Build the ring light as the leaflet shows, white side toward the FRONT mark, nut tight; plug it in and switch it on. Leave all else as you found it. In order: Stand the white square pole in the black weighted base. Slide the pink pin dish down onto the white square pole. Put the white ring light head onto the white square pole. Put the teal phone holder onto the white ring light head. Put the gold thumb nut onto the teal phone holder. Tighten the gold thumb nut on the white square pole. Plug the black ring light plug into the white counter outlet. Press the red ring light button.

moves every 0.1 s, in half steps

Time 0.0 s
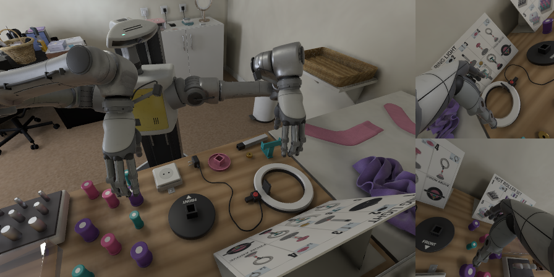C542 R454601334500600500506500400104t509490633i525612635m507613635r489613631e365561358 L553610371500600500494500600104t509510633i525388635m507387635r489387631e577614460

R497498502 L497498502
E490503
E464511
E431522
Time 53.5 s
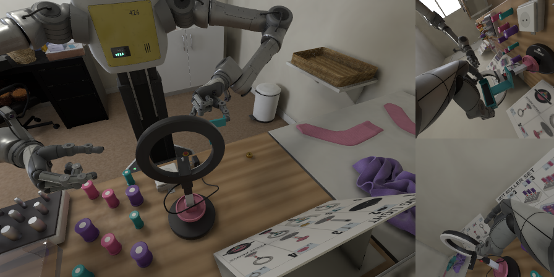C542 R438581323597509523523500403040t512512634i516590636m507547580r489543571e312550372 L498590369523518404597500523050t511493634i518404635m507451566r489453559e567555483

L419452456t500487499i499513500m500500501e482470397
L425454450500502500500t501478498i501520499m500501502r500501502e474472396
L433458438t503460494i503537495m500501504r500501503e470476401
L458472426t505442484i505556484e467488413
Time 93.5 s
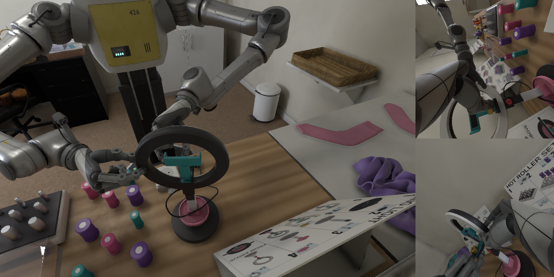C542 R461588328597509524524500403005t517540632i517572633m507548568r489547560e327570368 L476598342525543414596501528018t515473633i517424636m507453580r489456571e553550443

Rt497537479 L509502475t500503501
Rt497538478 L523502491
Rt497538478 L522500517t498511502
Rt497538478 L513500535t497517503
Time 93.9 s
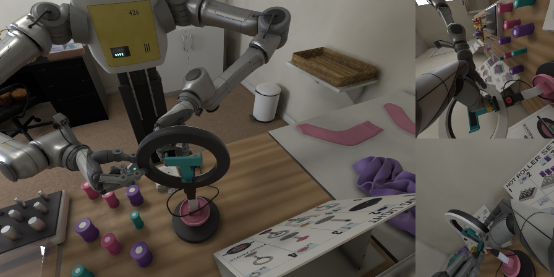C542 R461588328597508524524501403005t517539632i517571633m507548568r489547560e327571368 L478599343525544414596501528008t517463632i517424636m507453580r489456571e554550445

Rt497538478 L506498528t496520504
Rt497538478 Lt497520503
Rt497538478i511441460 Lt500503500
Rt497538478 L498498503t501495499
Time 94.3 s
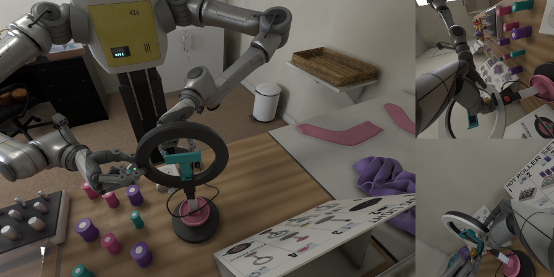C542 R461589328597509524524501403004t517539632i517571633m507548568r489547560e327570368 L479599344525544414596501528026t513481635i517424636m507453580r489456571e555550447

Rt497538478 L495496504t501492499
Rt497538478 L479492506502500501500
Rt497538478 L466488504503500502500
Rt497538478 L486492493505500503500
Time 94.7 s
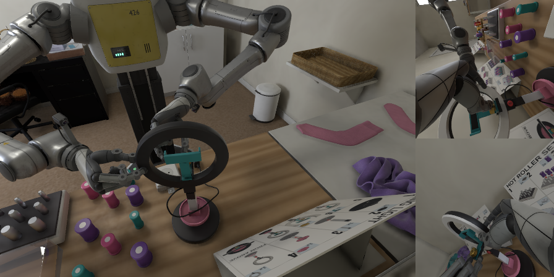C542 R461588328597509524524500403004t517539632i517571633m507548568r489547560e327570368 L474598345524545414596501528020t514475634i517424636m507453580r489456571e554549444

Rt497538478 L512496482505502503500
Rt497538478 L522498478504502501500
Rt497538478 L516502477504500501500
Rt497538478 L505504467504500501500t499505501
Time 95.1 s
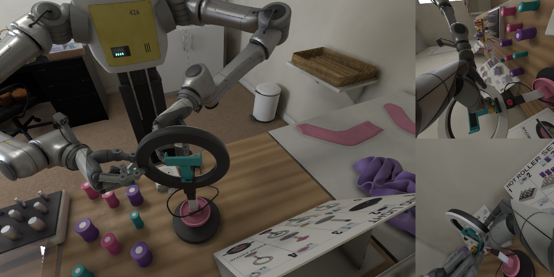C542 R461588328597509524524500403005t517539632i517571633m507548568r489547560e327570368 L477598341523549416596502528011t516466632i517424636m507453580r489456571e553547443

Rt497538478 L502504465504502501500t498509502
Rt497538478 L513502477t498512502
Rt497539478 L528500497502500501500t497515503
Rt497539478 L528498531t497519503
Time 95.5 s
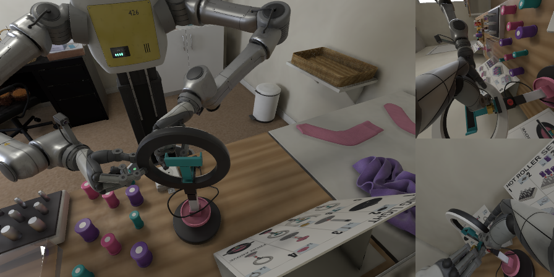C542 R461588328597508524524501403005t517538633i517571633m507548568r489547560e327571368 L478598339522551417596502527004t517459631i517424636m507453580r489456571e552546442

Rt497539477 L515496553t496524504e520490531
Rt497540477 L487494542t495528504e504490505
Rt497540477 L462494513
Rt497539477 L478500493t501497500
